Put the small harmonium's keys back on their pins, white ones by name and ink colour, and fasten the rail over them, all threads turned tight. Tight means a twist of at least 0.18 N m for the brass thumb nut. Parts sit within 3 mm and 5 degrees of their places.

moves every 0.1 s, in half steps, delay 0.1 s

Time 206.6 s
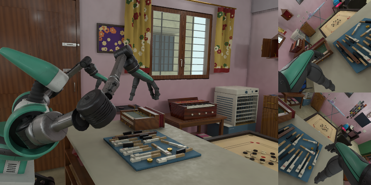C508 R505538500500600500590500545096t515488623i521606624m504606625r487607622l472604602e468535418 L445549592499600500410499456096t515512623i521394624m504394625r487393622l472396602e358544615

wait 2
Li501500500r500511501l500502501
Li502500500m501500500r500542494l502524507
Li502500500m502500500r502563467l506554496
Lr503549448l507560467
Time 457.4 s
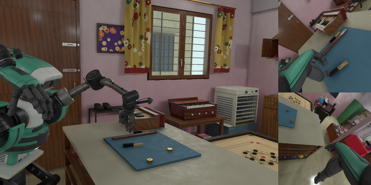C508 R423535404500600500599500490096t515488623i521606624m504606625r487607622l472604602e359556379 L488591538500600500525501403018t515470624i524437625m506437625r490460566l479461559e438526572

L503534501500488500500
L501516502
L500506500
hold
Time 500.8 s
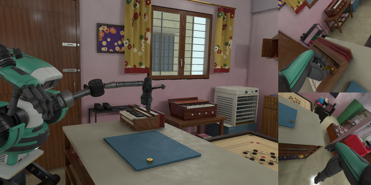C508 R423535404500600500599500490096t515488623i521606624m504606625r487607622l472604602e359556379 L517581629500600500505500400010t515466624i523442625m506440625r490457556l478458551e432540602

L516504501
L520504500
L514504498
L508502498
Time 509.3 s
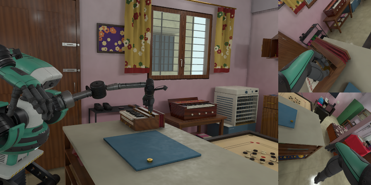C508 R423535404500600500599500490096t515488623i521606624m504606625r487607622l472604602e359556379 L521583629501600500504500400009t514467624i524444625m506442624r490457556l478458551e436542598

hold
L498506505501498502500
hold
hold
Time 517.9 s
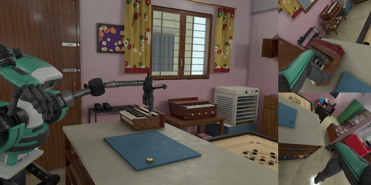C508 R423535404500600500599500490096t515488623i521606624m504606625r487607622l472604602e359556379 L520579615500600500492500400032t515477624i524430625m507430625r490460566l478461559e433538600

L493514373498536501500
L492516371498536501500
L494522370498536501500
L495524372500536500500e515498475
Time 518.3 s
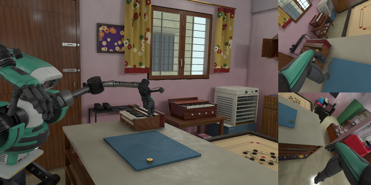C508 R423535404500600500599500490096t515488623i521606624m504606625r487607622l472604602e359556379 L518582589500600500467500405032t515477624i524430625m507430625r490460566l478461559e432536600

L494526375500538500500e518492467
L493526373498536501500e517496466
L493524373498536501500e522500458
L493526373500536500500e523502454
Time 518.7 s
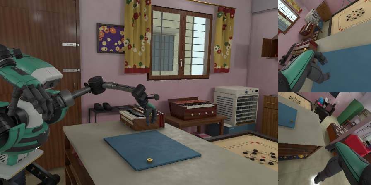C508 R423535404500600500599500490096t515488623i521606624m504606625r487607622l472604602e359556379 L517587562500600500443500418032t515477624i524430625m507430625r490460566l478461559e435535594

L494526375500536500500e524502447
L494530375500536500500e524510447
L494528375498536501500e522510443
L491526374498536501500e519508438
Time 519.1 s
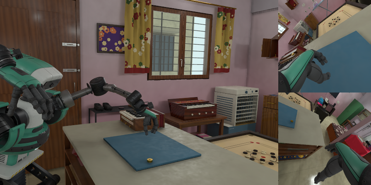C508 R423535404500600500599500490096t515488623i521606624m504606625r487607622l472604602e359556379 L516593535500600501424500435032t515477624i524430625m507430625r490460566l478461559e440536583

L492526375500536500500e519512433
L493522377499534498500e515512429
L493524391499530498500
L495518410497526499500
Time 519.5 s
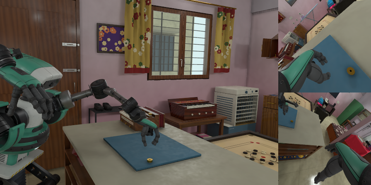C508 R423535404500600500599500490096t515488623i521606624m504606625r487607622l472604602e359556379 L514599509500600501410500457032t515477624i524430625m507430625r490460566l478461559e444538568

L498512435498518501500
L497506457500512500500
L499502478499508498500
hold
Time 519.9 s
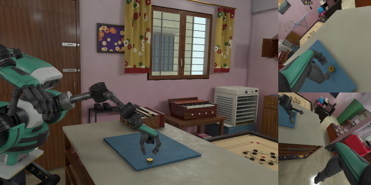C508 R423535404500600500599500490096t515488623i521606624m504606625r487607622l472604602e359556379 L513602493499600501404500471032t515477624i524430625m507430625r490460566l478461559e446542558

hold
hold
hold
hold
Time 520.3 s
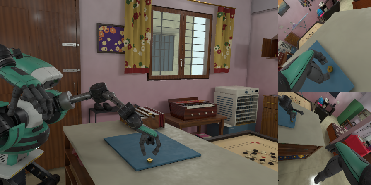C508 R423535404500600500599500490096t515488623i521606624m504606625r487607622l472604602e359556379 L514602492500600500404500472032t515477624i524430625m507430625r490460566l478461559e446542559

hold
L500516500
L502532499
L502540499
L503532501t500497500i500502500m500502500e504510494
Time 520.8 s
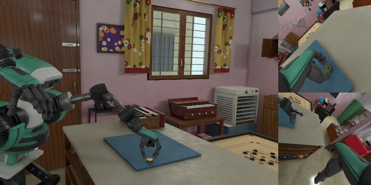C508 R423535404500600500599500490096t515488623i521606624m504606625r487607622l472604602e359556379 L514606492500600500404500472032t515477624i524430625m507430625r490460566l478461559e446543559

L500520500t500495500i500504500m500504500
Lt500495500
Lt500496500i500504500m500504500
Lt500496500i500504500m500504500
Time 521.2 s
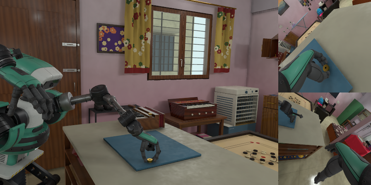C508 R423535404500600500599500490096t515488623i521606624m504606625r487607622l472604602e359556379 L514609492500600500404500472023t515472624i524434625m507434625r490460566l478461559e446545558

Lt500496500i500504500m500504500
Lt500501500i500504500m500499500
Li500504500
Lt500496499i499500500m500501500
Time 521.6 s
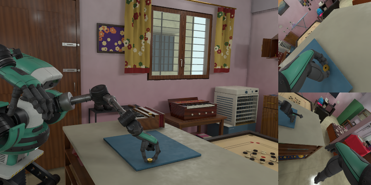C508 R423535404500600500599500490096t515488623i521606624m504606625r487607622l472604602e359556379 L514609492500600500404500472021t515472625i524438625m507434625r490460566l478461559e446545558

Lt501490498i499501499m499504499r500500499l501499499
L498496501r500500497l501500497
L494480496t501493498m500503499l501500497
L484460490i500503499m500504499r500500497
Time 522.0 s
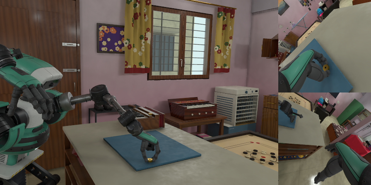C508 R423535404500600500599500490096t515488623i521606624m504606625r487607622l472604602e359556379 L514609492500600500404500472018t515469624i523437625m506435625r490460564l479461557e446545558

L462444476500504500500t500493498i500504499r500500497l500500498
L438434463500506500500t500492498m500505498r500500497l500500498
L422428453500508500500r500500497l500499498e482452491
L413424446501508502500t500491498i499504499r500500497l501499498e479450483
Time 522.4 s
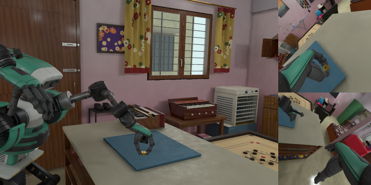C508 R423535404500600500599500490096t515488623i521606624m504606625r487607622l472604602e359556379 L504597487500600500403500475018t516469624i524437625m506435625r490460560l479461555e445539558

L407422442501508502500t500490497i499505499m500506498l500499498e478454477
L404428441501508502500t500489497r500499498l500499498e477460475
L408424441500510500500e475458465
L409428443501510502500r499499499l500499499e473462462
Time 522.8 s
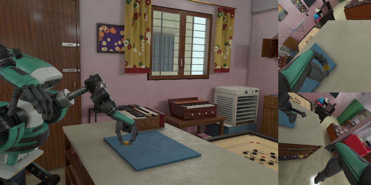C508 R423535404500600500599500490096t515488623i521606624m504606625r487607622l472604602e359556379 L485581474500600500402500481017t515469624i523438625m507436625r490459558l479459552e440529554

L419434450501508502500
L432444459500506500500r500499499l500499499
L451458472500506500500
L469470481
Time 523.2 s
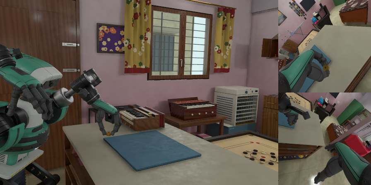C508 R423535404500600500599500490096t515488623i521606624m504606625r487607622l472604602e359556379 L469568464501600500401501486017t515469624i523438625m507436625r490458557l478458551e435522547

L484484490r499499499
hold
hold
hold
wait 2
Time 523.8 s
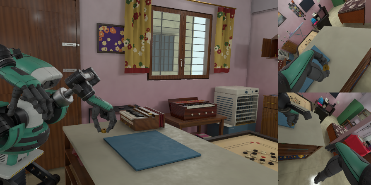C508 R423535404500600500599500490096t515488623i521606624m504606625r487607622l472604602e359556379 L466565463500600500401500487017t515469624i523438625m507436625r489457556l478458551e433521545

B499502500
B496506500
B493511501
B490515501
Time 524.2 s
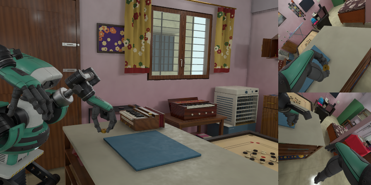C508 R423536405500600500599500490096t515488623i521606624m504606625r487607622l472604602e358556380 L466565464500600500401500487017t515469624i523438625m507436625r489457556l478458551e433521546

B488519501
L499498503 B485523501
B482527502
B480531502
